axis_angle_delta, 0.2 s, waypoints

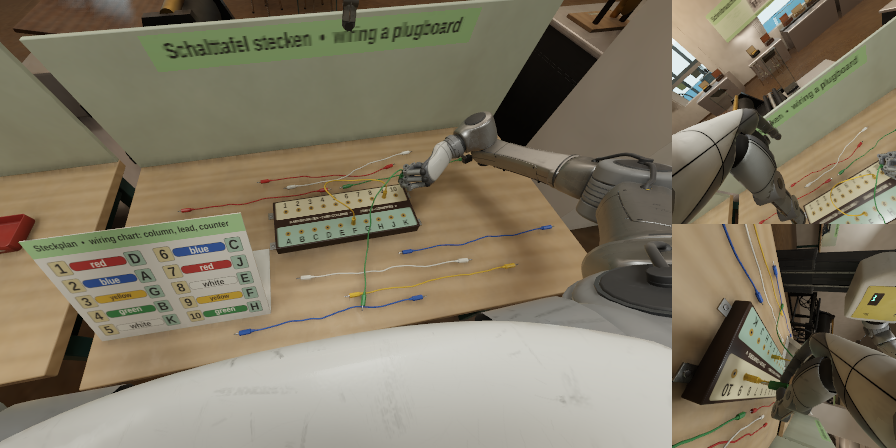R 584 -294 921, 41 71 -57, -87 49 0, 1, tips 18 38 122, 19 61 124, 7 49 68, -11 47 60. L 553 -106 1361, 0 0 -100, -100 0 0, 73, tips 9 10 133, 16 -112 134, 6 -47 80, -11 -44 71. Base. Head -10 59. Camera 123 -15 1498, 50 -9 -86, -18 -98 0

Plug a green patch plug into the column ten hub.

right position: 0.0 0.0 -0.3; rotation: 0.26 0.96 0.01 0.6; gripper: 0.0; thumb: -0.1 0.6 -0.2; index: 0.1 -0.5 -0.2; middle: 0.0 0.0 0.0; ring: 0.0 0.0 0.0
left position: 0.0 0.0 0.0; rotation: -0.30 -0.95 0.01 0.1; gripper: 7.4; thumb: 0.0 0.0 0.0; index: 0.0 0.0 0.1; middle: 0.0 -0.1 0.0; ring: 0.0 0.0 0.0
base: 0.0 0.0 0.0
